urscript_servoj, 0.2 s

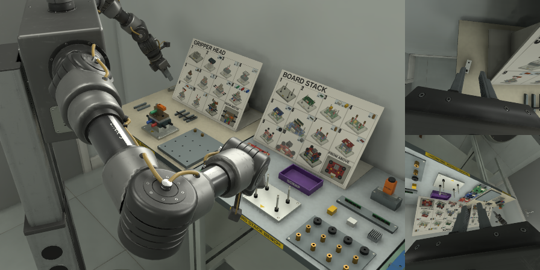R joints 53 80 -70 123 -42 12 55, 400 -310 1107, 19 68 -71, -97 26 -1, 21. L joints 74 78 -124 74 -15 0 -71, 443 720 946, 44 14 -89, 28 -96 -1, 31. Torso joints 928. Base. Camera 97 -1057 1774, 23 81 -54, 96 -29 -1
servoj([0.9204, 1.4001, -1.2215, 2.1551, -0.7361, 0.2094, 0.9593]) # right
rq_move(206) # right
servoj([1.2958, 1.3623, -2.1645, 1.2891, -0.2688, -0.0033, -1.2425]) # left
rq_move(183) # left
set_torso([0.928])
set_base([0.000, 0.000, 0.0000])

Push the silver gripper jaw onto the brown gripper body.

servoj([0.9179, 1.4004, -1.2231, 2.1528, -0.7335, 0.2103, 0.9558]) # right
servoj([1.0924, 1.2810, -2.0987, 1.0957, -0.1167, 0.1400, -1.2761]) # left
set_base([0.000, 0.000, 0.0002])
